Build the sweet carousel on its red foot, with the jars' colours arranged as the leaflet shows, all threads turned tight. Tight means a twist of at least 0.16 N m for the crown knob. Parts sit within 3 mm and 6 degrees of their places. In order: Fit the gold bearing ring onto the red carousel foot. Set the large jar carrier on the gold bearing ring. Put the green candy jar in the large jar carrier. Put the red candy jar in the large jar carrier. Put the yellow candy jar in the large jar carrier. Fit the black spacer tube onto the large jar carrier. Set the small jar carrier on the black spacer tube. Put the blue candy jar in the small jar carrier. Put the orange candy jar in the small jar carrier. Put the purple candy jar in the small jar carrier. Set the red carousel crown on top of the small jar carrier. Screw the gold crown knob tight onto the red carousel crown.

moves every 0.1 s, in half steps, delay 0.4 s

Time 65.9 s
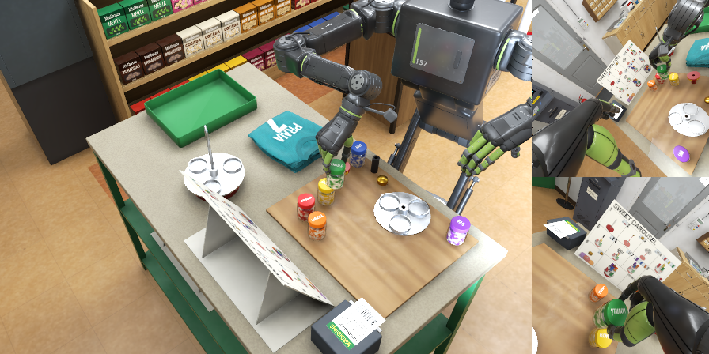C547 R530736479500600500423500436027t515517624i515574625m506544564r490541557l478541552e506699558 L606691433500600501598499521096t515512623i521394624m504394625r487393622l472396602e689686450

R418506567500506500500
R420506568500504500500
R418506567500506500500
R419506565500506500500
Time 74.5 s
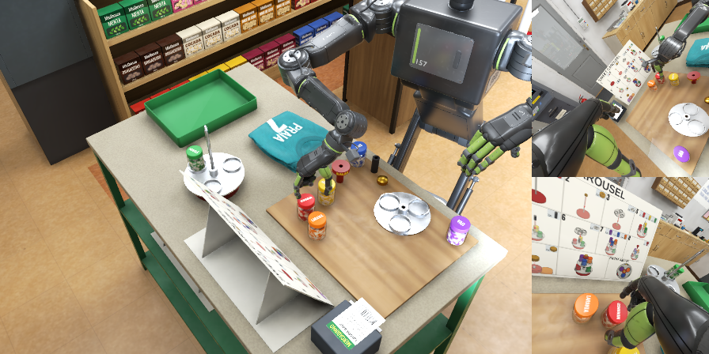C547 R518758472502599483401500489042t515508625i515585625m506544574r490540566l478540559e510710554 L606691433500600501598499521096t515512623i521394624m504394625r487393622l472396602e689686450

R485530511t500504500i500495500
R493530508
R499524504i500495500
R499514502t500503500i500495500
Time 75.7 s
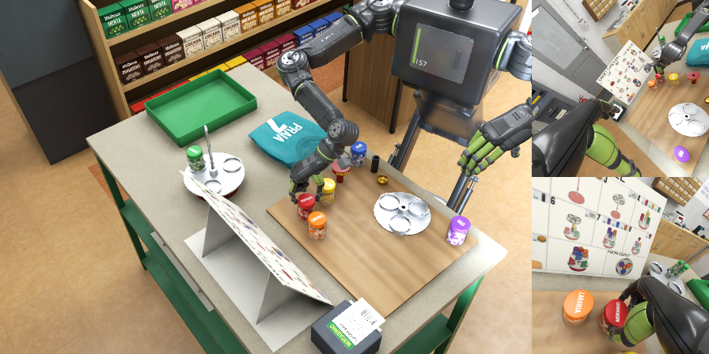C547 R513767475502599483401500489030t515515625i515576626m506544574r490540566l478540559e509713557 L606691433500600501598499521096t515512623i521394624m504394625r487393622l472396602e689686450

R499486502t501514498i502486498m500500497l501500497
R499470504t501515498i501485498m500500497r500500497
R486448514m500500497l500500498
R473434526500502500500m500500497r500500497l500500498
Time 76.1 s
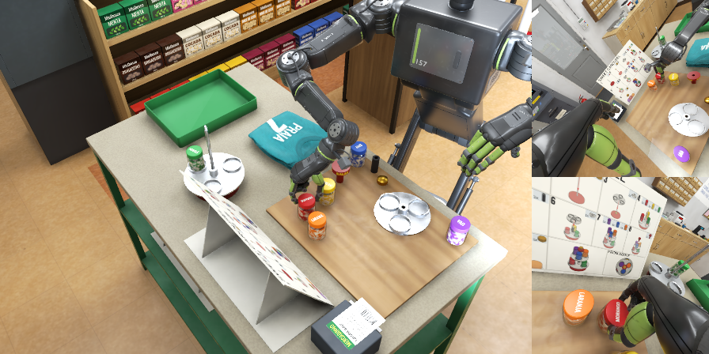C547 R514767475502599483401500489028t515517624i515575625m506544572r490540564l479540558e509713557 L606691433500600501598499521096t515512623i521394624m504394625r487393622l472396602e689686450

R454438542500504500500m500500497r500500497l500500498
R435450556500506500500
R426458563500506500500m500500497r499501497l500501498
R426464563500506500500
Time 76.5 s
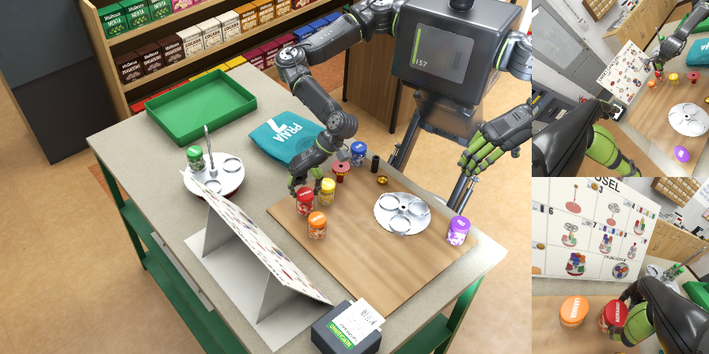C547 R512759476502599483401500490028t515517624i514574626m506544569r491540561l479540555e508710558 L606691433500600501598499521096t515512623i521394624m504394625r487393622l472396602e689686450

R423472565500508500500m500500497l500501498
R423482566500508500500
R422492568500508500500m500501498r500501499l500501499
R423502566500508500500
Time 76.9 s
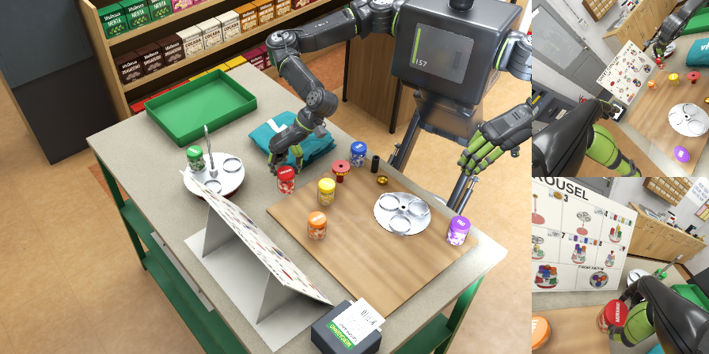C547 R495748489501598483400500495028t515517624i514574626m506544565r490541557l479541553e500703574 L605691433500600501598499520096t515512623i521394624m504394625r487393622l472396602e689686450

R423512565500508500500
R423520565500506500500r500502499
R429522560499506502500
R438520553499506502500
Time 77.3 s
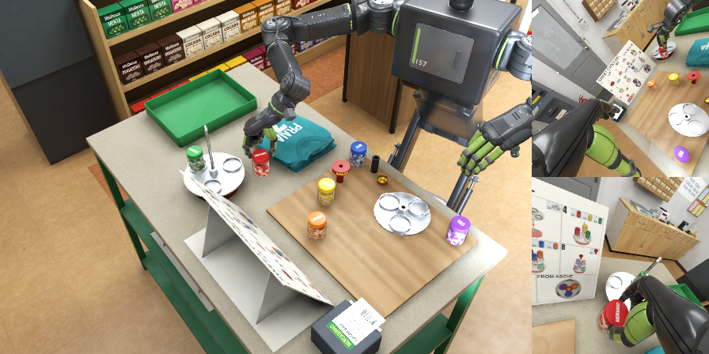C547 R478746504500599483400500501028t515517624i514574626m506545562r490542556l478542551e498701589 L605691433500600501598499521096t515512623i521394624m504394625r487393622l472396602e689686450

R458512537500504500500
R476506523
R491502512
R499498504499502502500
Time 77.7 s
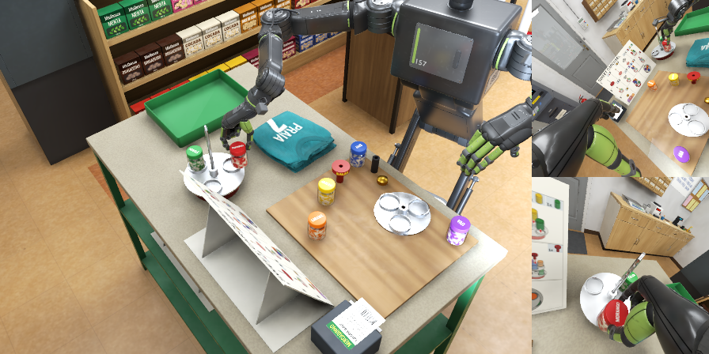C547 R462751516499598483400500505028t515517624i514574626m506545562r490543556l478542551e498701600 L605691433500600501598499521096t515512623i521394624m504394625r487393622l472396602e689686450

R502496501
hold
hold
hold
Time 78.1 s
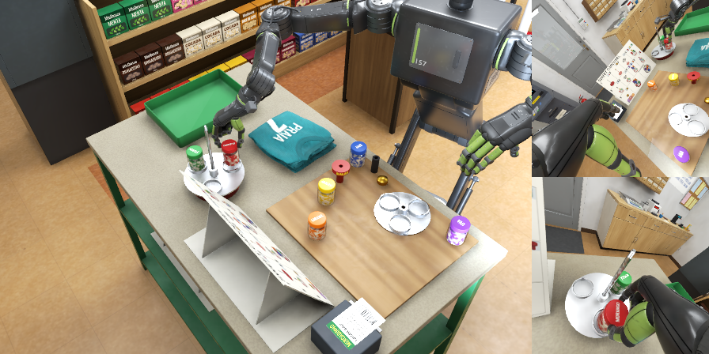C547 R458753519499598483400500507028t515517624i514574626m506545562r490543556l478542551e498701603 L605691433500600501598499521096t515512623i521394624m504394625r487393622l472396602e689686450

hold
R504496500
Rt500515498i503485497
hold
hold
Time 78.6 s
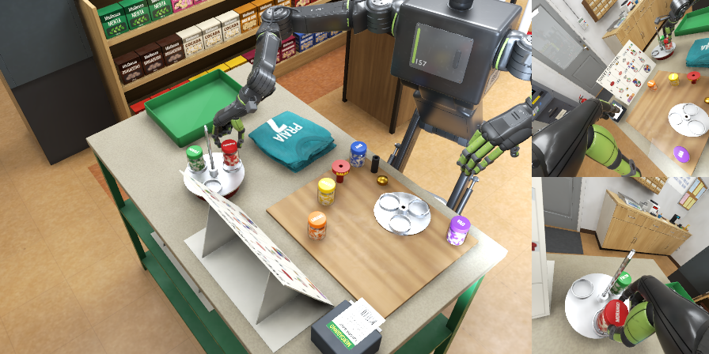C547 R458753519499598483400500507028t515517624i514574626m506545562r490543556l478542551e498701603 L605691433500600501598499521096t515512623i521394624m504394625r487393622l472396602e689686450

R501498503
R501502503
R501506503497500501500
R501506503
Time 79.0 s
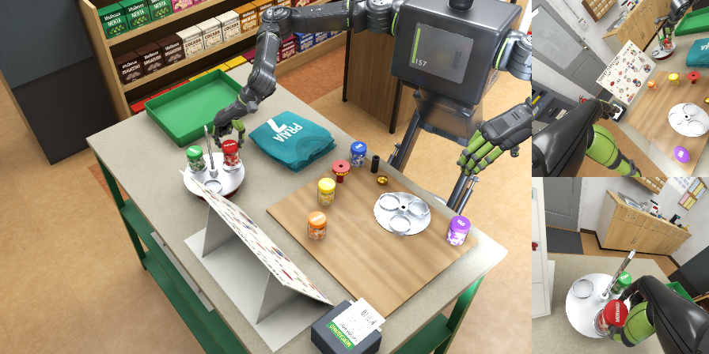C547 R459753519499598483400500507028t514517624i516574626m506545562r490543556l478542551e498701602 L605691433500600501598499521096t515512623i521394624m504394625r487393622l472396602e689686450

R501506503
R500506500
R500506500
R502506501
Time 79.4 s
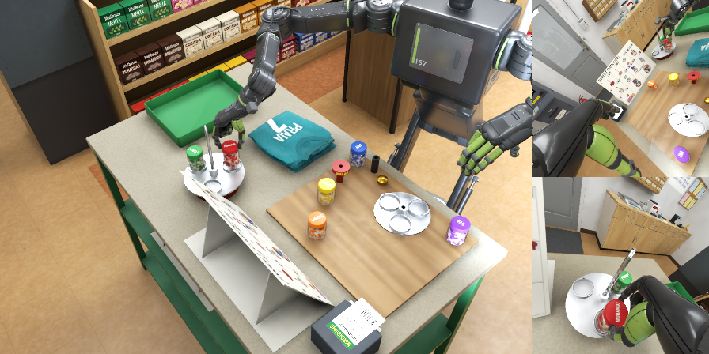C547 R459754519498598482400499507028t514517624i516574626m506545562r490543556l478542551e499702603 L605691433500600501598499521096t515512623i521394624m504394625r487393622l472396602e689686450

R503506503t503515498i501486497
R501504503
R502504501t501508499i500493499
R502502501t499500500i501500500
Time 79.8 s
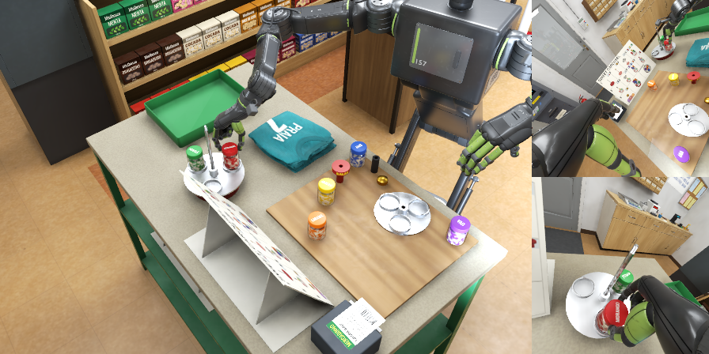C547 R458756519498598481400499507028t514517624i516574626m506545562r490543556l478542551e499703603 L605691433500600501598499521096t515512623i521394624m504394625r487393622l472396602e689686450

R502500501t499498500i501502500
Rt499496500i501504500
Rt500492500i500509500m500499503r500499502l500499501
Rt500494500m500499506r500496504l500500503
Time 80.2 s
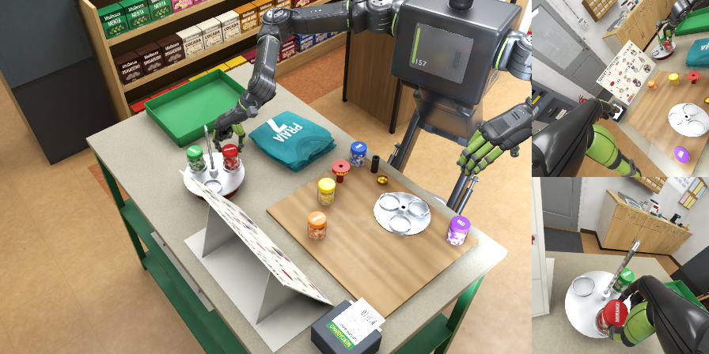C547 R459757519498598481400499507029t515516625i515575626m506545562r490543556l478542551e499703603 L605691433500600501598499521096t515512623i521394624m504394625r487393622l472396602e689686450

Rt500497500i499505500r500499505l501498505
R502496501m500500506r500499503l500499503
R502486501m500500506r500501505l501498504
R506472500502498501500t501499500i500501500m500500505
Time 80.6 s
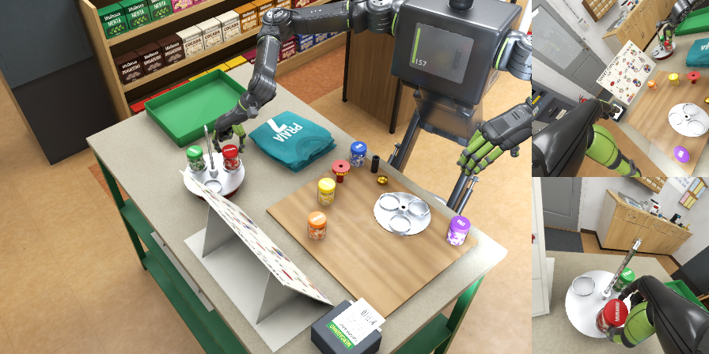C547 R459758519498598481400499507038t514511625i516582626m506544564r490543557l478541552e499703603 L605691433500600501598499521096t515512623i521394624m504394625r487393622l472396602e689686450

R519464496503490503500l501499503
R534466490504480506500r500500502
R547478484508472507500m500500501l500500502
R554494482510468508500r500499501
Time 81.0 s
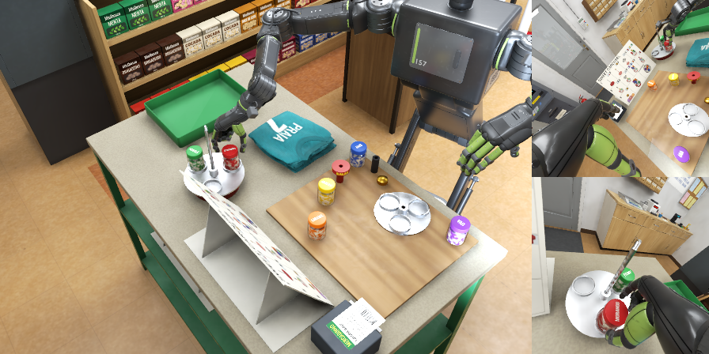C547 R459756519498598482400499507040t514509625i515584626m506544572r490541562l478539557e499702603 L605691433500600501598499521096t515512623i521394624m504394625r487393622l472396602e689686450

R557502481510468508500r500499501
R557504481510468508500
R557502479508466507500
R557502479508466507500
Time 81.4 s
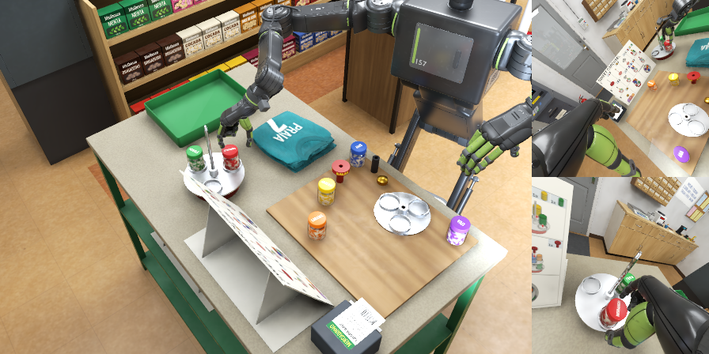C547 R467750516496599486401495490041t515508625i515585626m506544574r490541565l479539559e498701603 L605691433500600501598499521096t515512623i521394624m504394625r487393622l472396602e689686450

R557502481510468508500
R557502481510468508500
R555502481507466509500
R555502481507466509500
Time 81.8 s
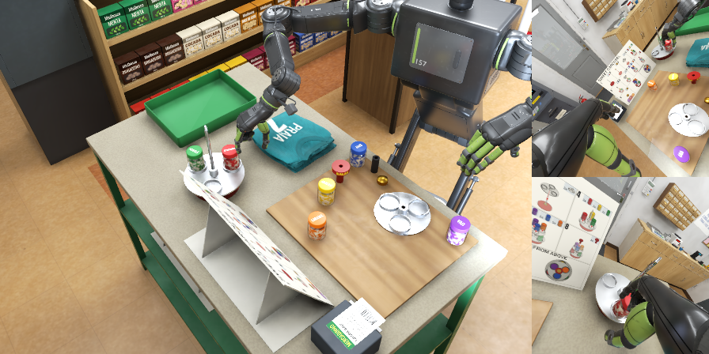C547 R479751512493599491407490465042t515508625i515585626m506544574r490540566l479539560e498702602 L605691433500600501598499521096t515512623i521394624m504394625r487393622l472396602e689686450

R557502481510468508500
R557502479510468508500
R557502481510468508500
R557502481508468507500
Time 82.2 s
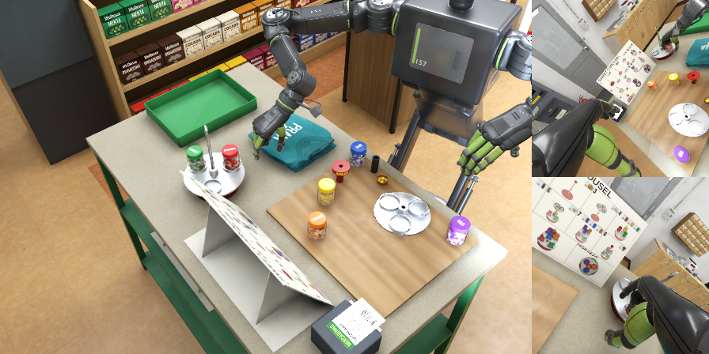C547 R489752508489599495418488444042t515508625i515585626m506544574r490540566l479539560e498702600 L605691433500600501598499521096t515512623i521394624m504394625r487393622l472396602e689686450

R556502483508468507500
R556502483510466508500
R557502481510466508500
R557502481508468507500
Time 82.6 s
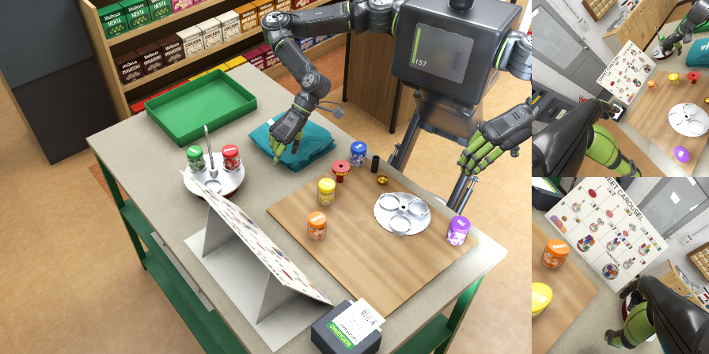C547 R501753504483599499435488425042t515508625i515585626m506544574r490540566l479539560e498703595 L605691433500600501598499521096t515512623i521394624m504394625r487393622l472396602e689686450

R557504481508468507500
R556504483510468508500
R556502483510466508500
R556502483508466507500
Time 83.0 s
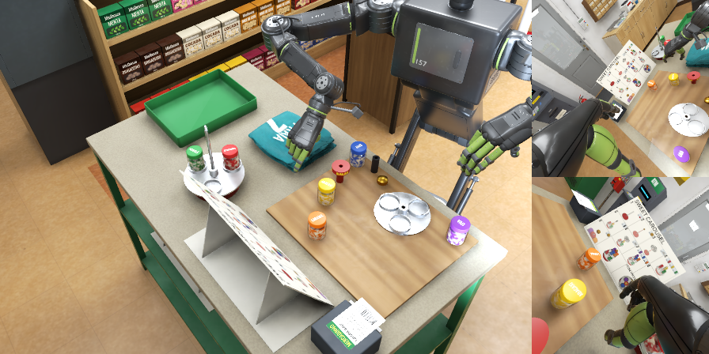C547 R515754499476597501460491409042t515508625i515585626m506544574r490540566l479539560e498703587 L605691433500600501598499521096t515512623i521394624m504394625r487393622l472396602e689686450

R551502484506470507500
R546504488506474507500
R529510492505484504500
R514516497503492503500
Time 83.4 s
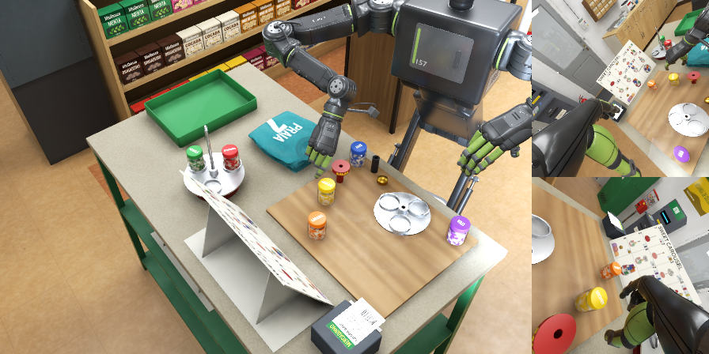C547 R526755495471596501481495402042t515508625i515585626m506544574r490540566l479539560e499703581 L605691433500600501598499521096t515512623i521394624m504394625r487393622l472396602e689686450

R506510500500496500500
R501502503
hold
R500498504500500500500
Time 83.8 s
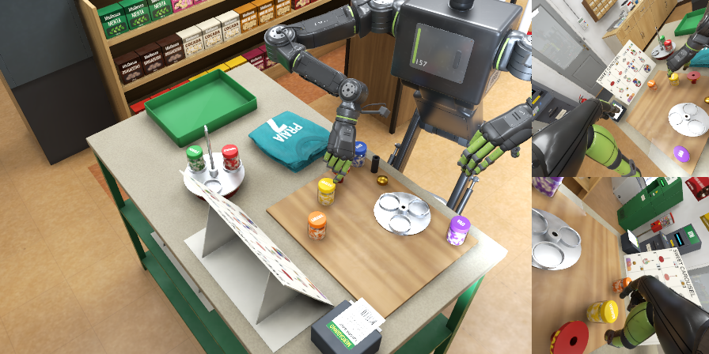C547 R535756492466594500500500400042t515508625i515585626m506544574r490540566l479539560e500703574 L606691433500600501598499521096t515512623i521394624m504394625r487393622l472396602e689686450

R499498502
R493500497
R483504493
R476510491
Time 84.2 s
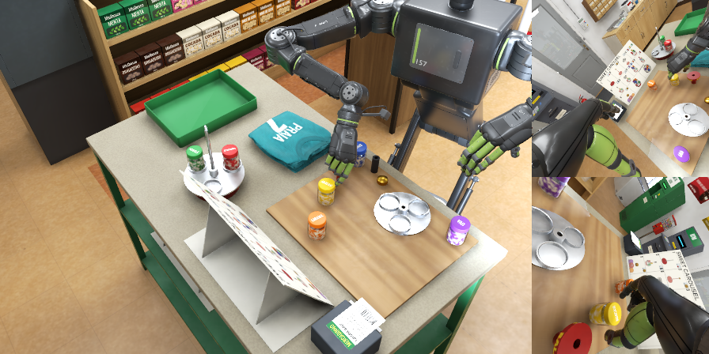C547 R536758492466594499502500400042t515508625i515585626m506544574r490540566l479539560e500704574 L605691433500600501598499521096t515512623i521394624m504394625r487393622l472396602e689686450

R472516489
R479522494
R490526498t500504500i500497500
R497524501
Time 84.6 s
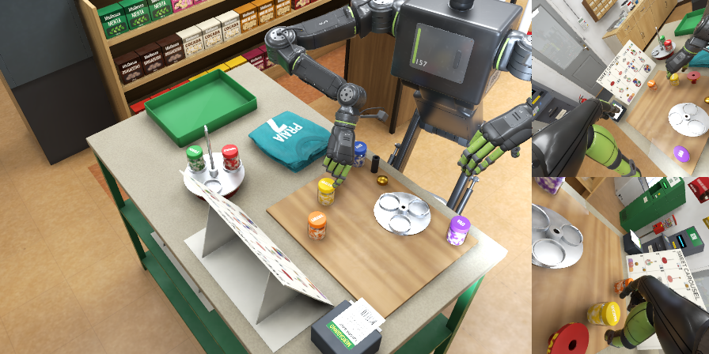C547 R533759490466594499502500400042t515508625i515585626m506544574r490540566l479539560e500704574 L606691433500600501598499521096t515512623i521394624m504394625r487393622l472396602e689686450

R501520503
Rt500503500i500497500
Rt500503500i500496500
R501498503t500503500
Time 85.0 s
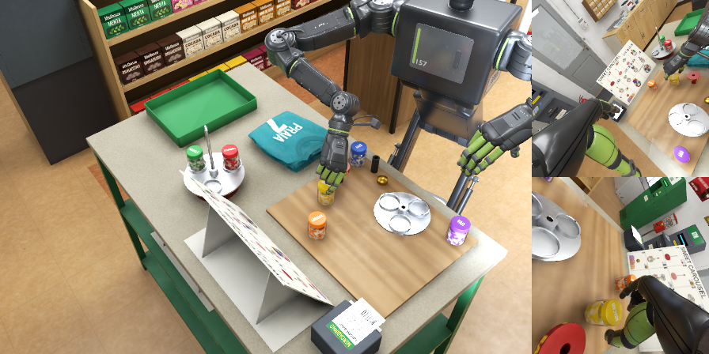C547 R530765488466594500502500400038t515511625i515583626m506544574r490540566l479539560e501706575 L605691433500600501598499521096t515512623i521394624m504394625r487393622l472396602e689686450

Rt500504500i500495500
Rt500504500i500495500
Rt500504500i500494500
Rt500499500i500498500
Rt500505499i500493499m500500499r500500499l500500499
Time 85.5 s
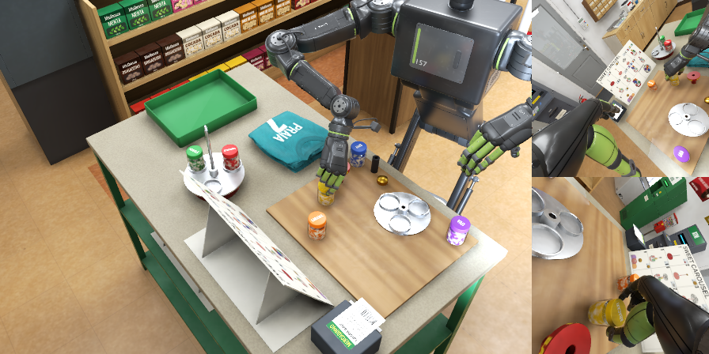C547 R530766488466594499502500400030t515516625i515578626m506544574r490540566l479539560e501707575 L605691433500600501598499521096t515512623i521394624m504394625r487393622l472396602e689686450

Rt501511498i501488497m500500497r500500497l501500497
Rt501515498i502485497
R499498504m500500497r500500497l501501497
R497498503t500516497i501485497m500500497r500500497l501500497
Rm500500497
Rm500500497r500500497l500500498
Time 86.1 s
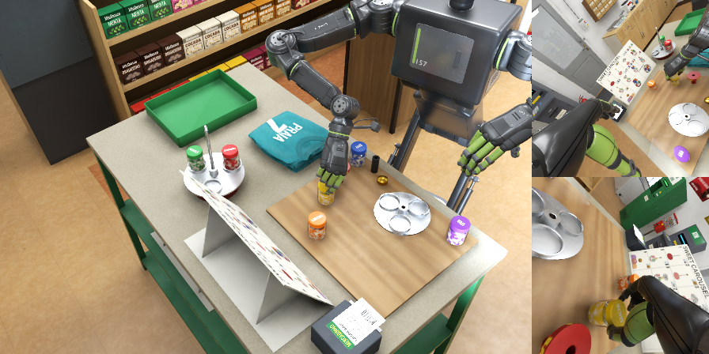C547 R530767488466594499502500400028t515517624i515575625m506544572r490540564l479539558e501707575 L606691433500600501598499521096t515512623i521394624m504394625r487393622l472396602e689686450

hold
Rt501515498m500500497r500501497l500500498
R501492503
R501478503m500500497l500501498
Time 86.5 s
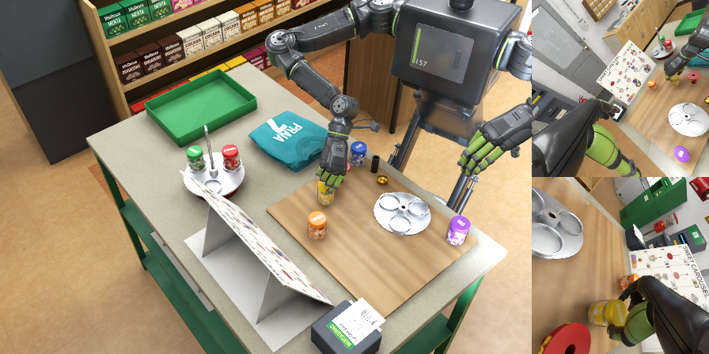C547 R530767488466594499502500400027t515517624i515575625m506544569r490540561l479539555e501707575 L606691433500600501598499521096t515512623i521394624m504394625r487393622l472396602e689686450

R488460504500504500500m500500497r499501498
R466442504500508500500
R441444507500516500500
R415462510500524500500m500501499r500502499l500501499
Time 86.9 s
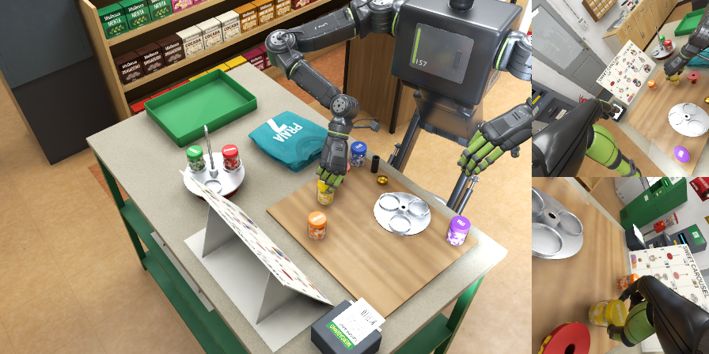C547 R530765489466594499502500400027t515517624i515575625m506544565r491541558l479539553e501706575 L605691433500600501598499521096t515512623i521394624m504394625r487393622l472396602e689686450

R397478511500526500500e493478529
R393484510500528500500
R393482510499528502500
R397482511499528502500
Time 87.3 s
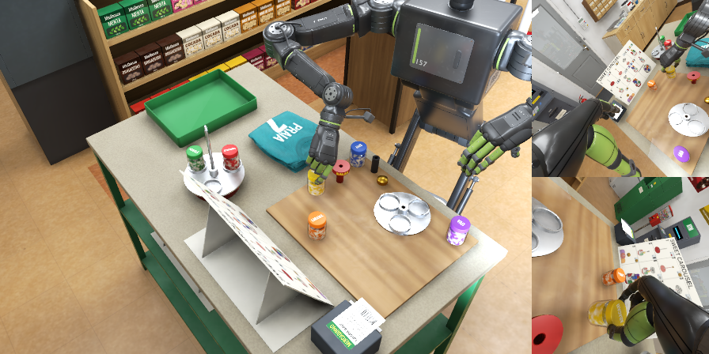C547 R517755490466594504490500400027t515517625i515575625m506544563r490542556l478541552e499700580 L606691433500600501598499520096t515512623i521394624m504394625r487393622l472396602e689686450

R397482511499528502500
R396482509500528500500
R396482509498528499500
R398484509497528501500
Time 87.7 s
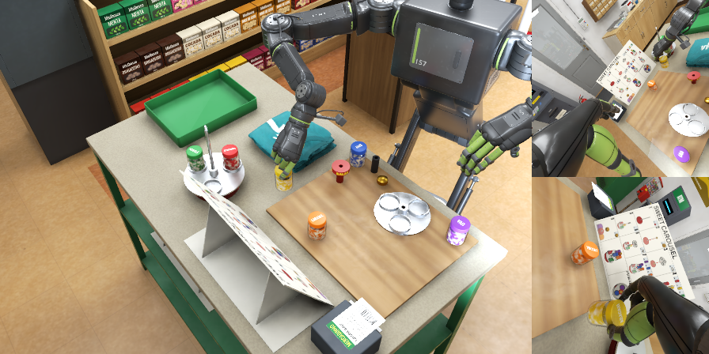C547 R493752492467594511469500405028t515517625i515575625m506545562r490543556l478541551e498697584 L605691433500600501598499521096t515512623i521394624m504394625r487393622l472396602e689686450

R397484511499528502500
R395482511500528500500
R404490510500526500500
R415508508499522502500
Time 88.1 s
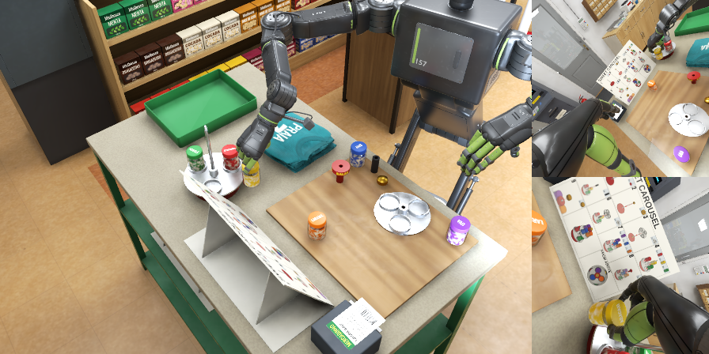C547 R470749494471594517449500414028t515517625i515575625m506545562r490543556l478541551e498696583 L605691433500600501598499521096t515512623i521394624m504394625r487393622l472396602e689686450

R442522505499516502500
R473528504
R495520502
R502508501
